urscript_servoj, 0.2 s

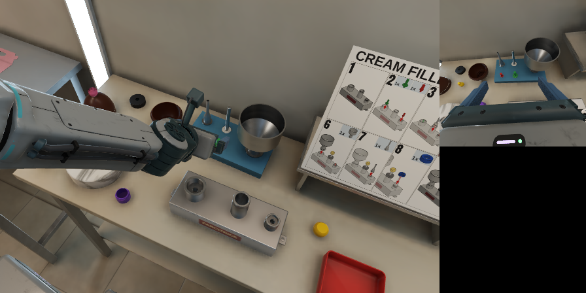R joints -30 13 -40 129 109 20 64, 583 -13 228, 73 12 -67, 15 -99 -1, 110. Torso joints 548. Camera 219 -242 765, 53 26 -81, 51 -86 6
servoj([-0.5254, 0.2202, -0.6986, 2.2510, 1.9074, 0.3533, 1.1147])
rq_move(0)
set_torso([0.548])

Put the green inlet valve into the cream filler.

servoj([-0.5272, 0.2218, -0.6982, 2.2503, 1.9115, 0.3541, 1.1122])
